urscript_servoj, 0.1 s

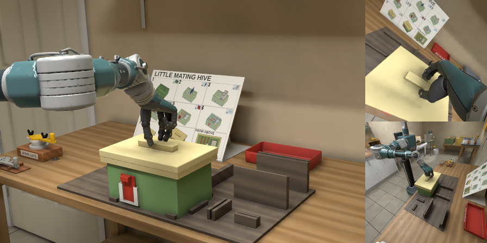R joints 112 78 -117 105 73 -52 35, 547 -357 182, 0 0 -100, 100 0 0, 35, tips 15 21 124, 24 71 126, 6 72 125, -10 41 66, -21 40 59. Torso joints 687. Base. Camera -405 -1173 553, 77 59 -25, 60 -80 -4
servoj([1.9551, 1.3531, -2.0381, 1.8412, 1.2695, -0.9024, 0.6119])
rq_move(162)
set_thumb([0.015, 0.021, 0.124])
set_index([0.024, 0.071, 0.126])
set_middle([0.006, 0.072, 0.125])
set_ring([-0.010, 0.041, 0.066])
set_little([-0.021, 0.040, 0.059])
set_torso([0.687])
set_base([0.000, 0.000, 0.0000])

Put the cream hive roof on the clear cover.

servoj([2.0138, 1.3937, -1.9833, 1.8672, 1.3263, -1.0051, 0.5568])
rq_move(117)
set_thumb([0.015, 0.011, 0.124])
set_index([0.024, 0.082, 0.126])
set_middle([0.006, 0.082, 0.125])
set_little([-0.021, 0.039, 0.059])
